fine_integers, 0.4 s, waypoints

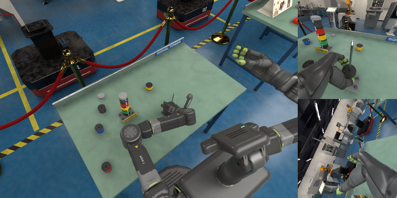R 292 -268 563, 80 59 7, 59 -76 -27, 96, tips 15 -12 123, 21 106 124, 4 106 125, -13 107 122, -28 104 102. L 457 -148 88, 39 -47 -79, -77 -64 0, 42, tips 16 -18 124, 24 -75 125, 6 -75 125, -10 -43 56, -22 -42 51. Base. Camera 78 272 970, 47 -31 -83, -54 -84 1
29227,-26791,56286,-17627,-3262,-17289,9600,1494,-1202,12307,2112,10564,12424,394,10632,12533,-1255,10667,12163,-2815,10435,10223,45710,-14847,8783,24840,-11594,8389,4185,1582,-1818,12426,2354,-7513,12531,604,-7493,12520,-1000,-4261,5572,-2190,-4191,5102,0,0,0

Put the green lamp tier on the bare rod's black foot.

29233,-26769,56260,-17628,-3274,-17295,9600,1492,-1200,12307,2113,10562,12425,393,10631,12533,-1256,10666,12164,-2815,10434,10224,45667,-14854,8324,24835,-11548,8414,2703,1583,-3719,12026,2354,-6613,12431,604,-6594,12321,-1011,-4284,5538,-2132,-4118,5137,6,9,-2
